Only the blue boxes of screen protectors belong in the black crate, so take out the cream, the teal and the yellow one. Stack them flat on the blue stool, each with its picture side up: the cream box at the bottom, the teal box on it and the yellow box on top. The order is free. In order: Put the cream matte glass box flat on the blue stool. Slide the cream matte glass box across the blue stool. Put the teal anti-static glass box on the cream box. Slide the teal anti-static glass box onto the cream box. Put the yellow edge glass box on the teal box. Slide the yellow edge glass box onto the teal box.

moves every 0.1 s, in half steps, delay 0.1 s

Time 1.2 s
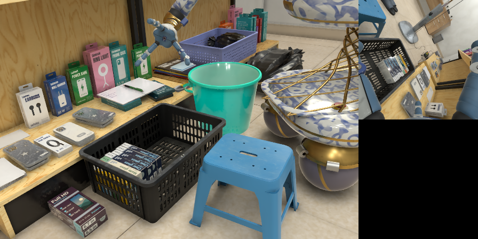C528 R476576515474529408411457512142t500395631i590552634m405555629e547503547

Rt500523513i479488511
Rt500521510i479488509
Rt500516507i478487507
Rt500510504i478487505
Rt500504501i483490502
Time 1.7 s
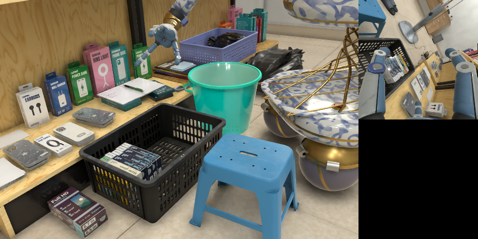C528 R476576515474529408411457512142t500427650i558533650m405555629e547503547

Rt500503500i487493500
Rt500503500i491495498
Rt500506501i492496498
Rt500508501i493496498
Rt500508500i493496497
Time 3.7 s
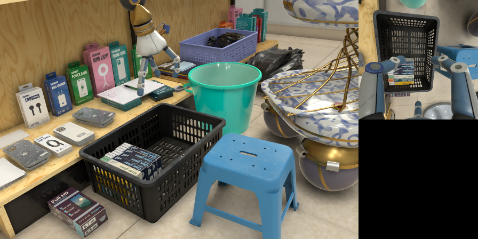C528 R478586486517597520556507417109t500460647i533519647m405555629e531478492

R384446456545380534500e521476420
R396444435543388526500
R412444418540398521500
R432450412538412517500
R450458418531430513500
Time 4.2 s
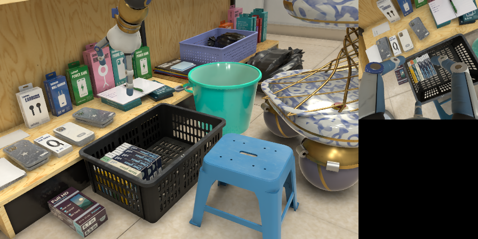C528 R448571471456580541590542514109t500460647i533519647m405555629e536473471

R466468433523446510500e513494469
R480478454515464507500
R490488477508482503500
hold
hold
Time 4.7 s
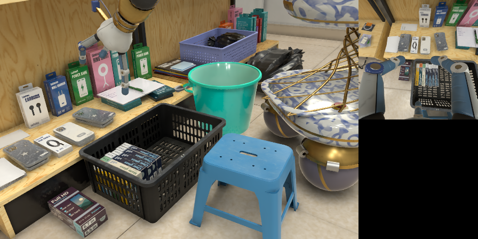C528 R442564457438571534575541552109t500460647i533519647m405555629e540472463

hold
R500500500
R500504500
R500514500e500514502
R500524500e500524502
R500532500e500532500
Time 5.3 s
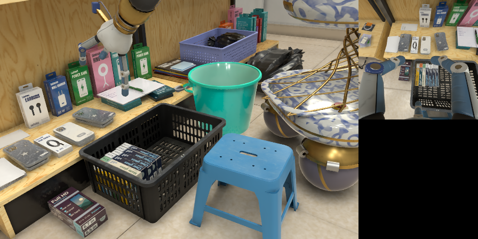C528 R442566457438571534575541552109t500460647i533519647m405555629e540473463

R500540500e500540498
R500544500e502542498
R500544500e502542500
R500540500e500540500
R498534502e500536500
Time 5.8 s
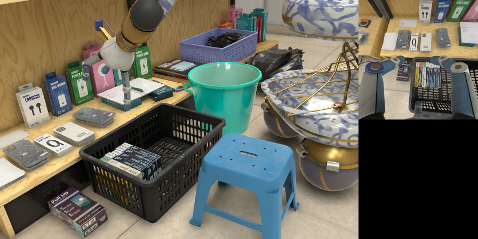C528 R442577457438571534575541552109t500460647i533519647m405555629e540484463

R500532500e500534500
R500536500e500536500
R500534500e500534500
R500530500e500530502
R500534500e502534500
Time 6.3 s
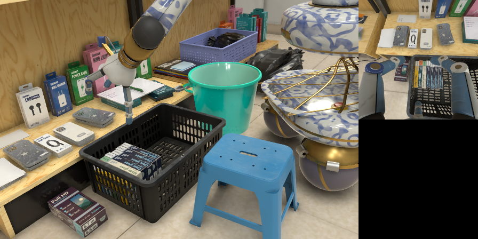C528 R441587457438571534575541552109t500460647i533519647m405555629e540494463

R500538500e502538500
R500542500e500542502
R500544502e500544500
R500540500e500540500
R500536500e502534502
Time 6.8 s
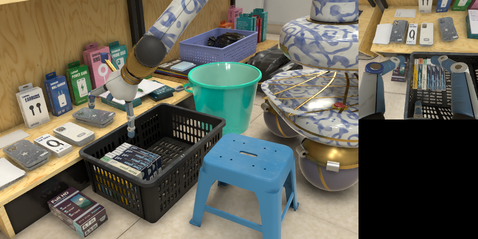C528 R441598458438571534575541551109t500460647i533519647m405555629e540506463

R500538500e500538500
R500532500e502532500
R500534500e502534500
R500540500e500540500
R500534500e500534500
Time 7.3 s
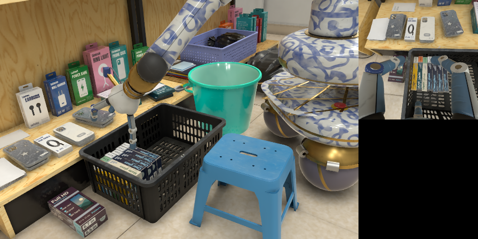C528 R441608458438571534575541552109t500460647i533519647m405555629e540516463

R500530500e502530500
R500530500e502532500
R500524500e502526500
R500514500e502514502
R500504500e500504502
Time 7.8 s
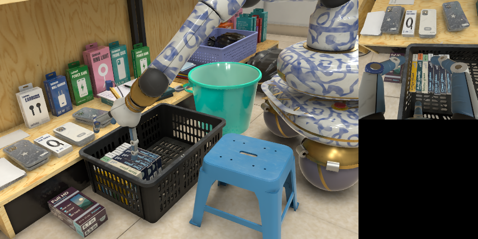C528 R441617458438571534575541552109t500460647i533519647m405555629e540525463

Re500500502
hold
hold
hold
R495524514502502500500
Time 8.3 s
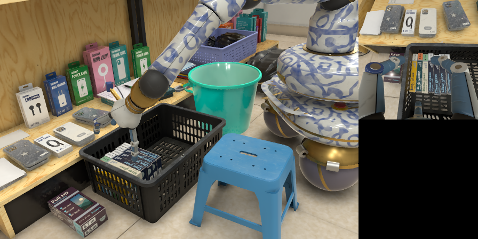C528 R441618458438571534575541552109t500460647i533519647m405555629e540525463

R489548529506504497500
R487556535506506495500
R491554531506506497500
R494546519504504500500
R499540506
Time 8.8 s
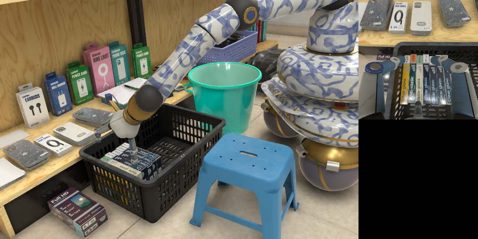C528 R439630465442571540579537550109t500460647i533519647m405555629e538539467

R500536500
R500536500
R502532502
hold
R504526502
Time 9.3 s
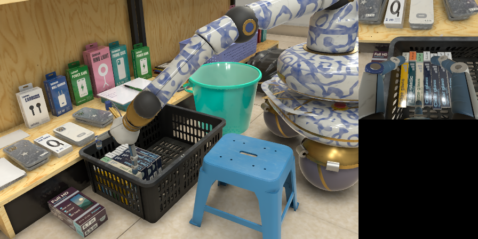C528 R439635465444573538580536549108t500460647i533519647m407555630e538548469

R506524499
R508522499
R508520499
R510520497
R512520495
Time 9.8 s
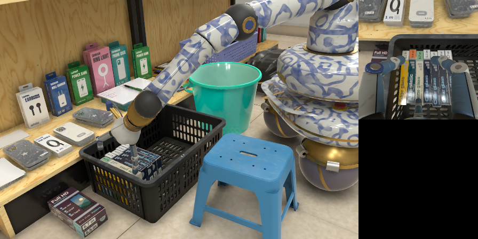C528 R440635464444574538580536549105t500460647i533519647m410553634e538546468

R514520495
R516520495
R517520492
R517520490509502505500
R519522488
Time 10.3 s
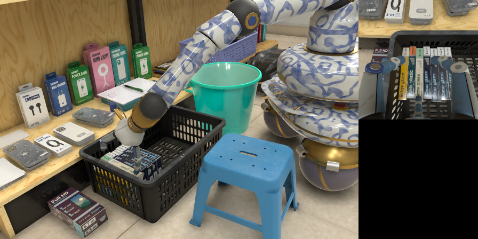C528 R443635462444573538580536549101t500460647i533519647m416550638e538543466

R519524490
R517524492
R514520495
R513516493
R513516493
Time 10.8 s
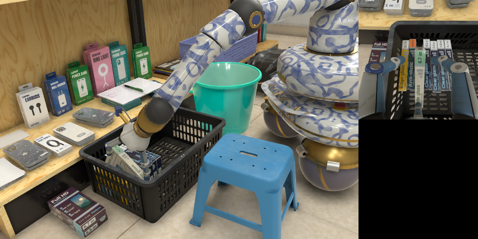C528 R448637458445574539580535549111t500460647i533519647m403556627e540542463

R514516495
R514516495
R511514493
R512514495
R506510497
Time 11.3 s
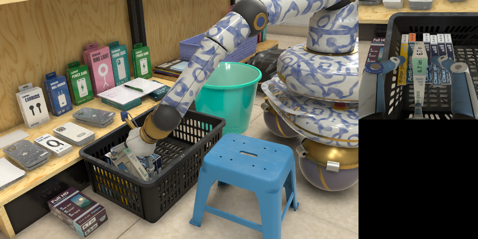C528 R452640456444573540580535549111t500460647i533519647m402557626e542542460

hold
hold
hold
R500500500502500502500
hold
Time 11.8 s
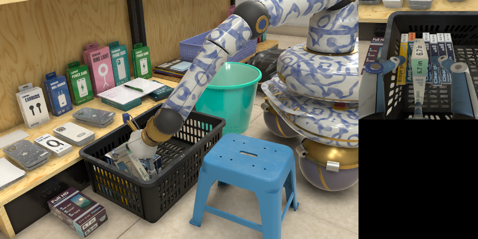C528 R452641456443571541580536549110t500460647i533519647m403556627e542543458

Rt500519500i488493501
Ri489494502
Rt500515499i489493501
Ri487492498
Ri485491497
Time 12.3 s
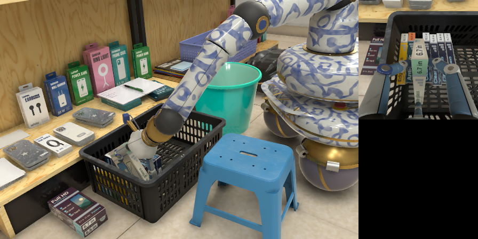C528 R452641455443571541580535549090t500478647i522513649m403556627e542543458

Ri485492496
Rt500502499i485491495
Rt500505498i485491493
Rt500507498i487491494
R500502500t500509498
Rt500511497
Rt500512496
hold
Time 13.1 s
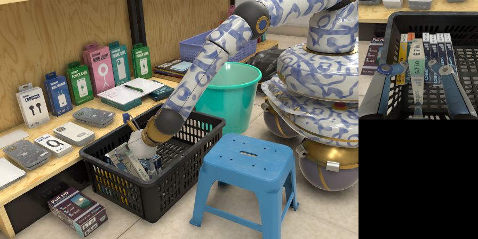C528 R452641456443571541580535549085t500478647i515510649m403555627e542543458

R500492500
R500470500
R500440500t500499500
R500412498t500497499
R502398498498504502500t500497499
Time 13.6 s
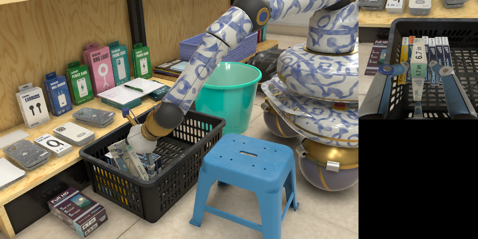C528 R452634456442571541579536550083t500480647i514512649m404555628e542536457

R506394497494508505500t500502497
R513396493489514509500t500508497
R521400490479520516500t500514495
R529406485474526520500
R540416480474528520500
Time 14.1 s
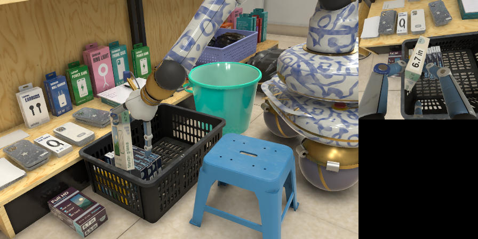C528 R455607454441570539580546538082t500474647i506509646m404555628e547510457

R556432475474528522500t500506500
R575450467476530524500t500508500
R589466462480530524500t500510500
R597474459480530526500t500513497
R599480459480530526500t500515494e569474462
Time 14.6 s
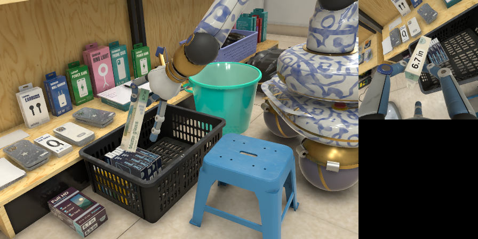C528 R473591446436566539573568504082t500476649i506511647m404555628e564492449

R601486459482528526500t500516491
R603492459484528526500
R605500460486528525500
R603508463490528525500
R605512462492528527500
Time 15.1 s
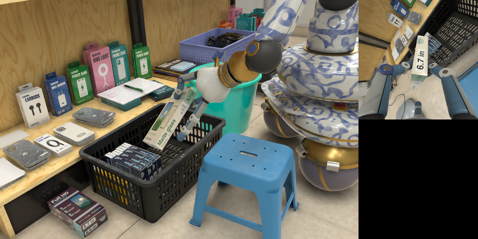C528 R501588436432557545551582474082t500482646i510515648m404555628e583488439

R605512462492528527500
R605512462492528527500
R601516465492528527500
R595518467492530527500
R592524472494530527500
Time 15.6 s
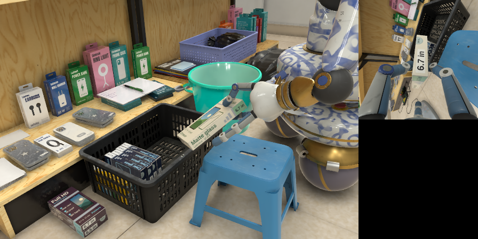C528 R529591426432545558521588457082t500483645i510516648m404555628e599496428

R588534476499532528500
R585542480503532530500
R583546483505534530500
R579544485503534530500
R577544487503534530500
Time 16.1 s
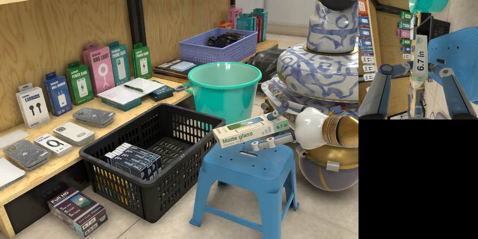C528 R554600421442529576484587454082t500483645i510516648m404555628e609518419

R563536490502526526500
R532520497501514514500
R508506499
hold
hold
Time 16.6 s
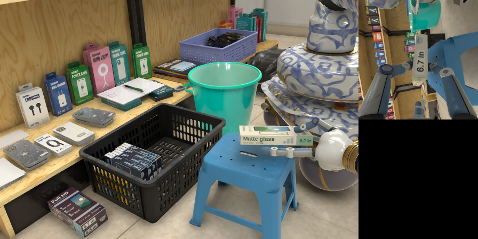C528 R566607419454519586461583460082t500483645i511516649m404555628e611535417

R511504515502490500500
R521510528502482500500
R520516526500482500500
R516522519500486500500
R509530509
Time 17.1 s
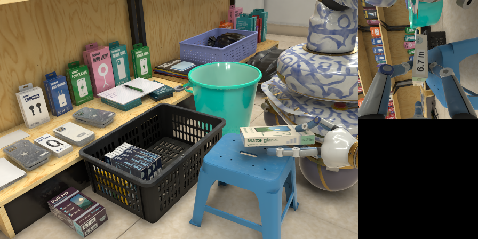C528 R569609423445519581465583457082t500483645i511516649m404555628e617531417

R502536504
R500534502
R500528500
R500522500
R500516500
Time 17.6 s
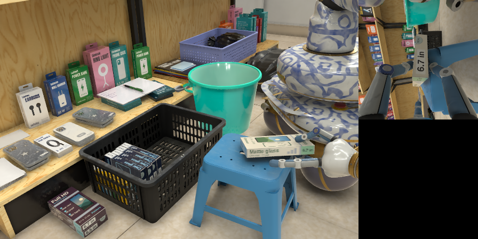C528 R570618424443519580466584457082t500483645i511516649m404555628e618539417

R500510500
Rt500492503
Rt500487505
Rt500484506
Rt500482501i507505501
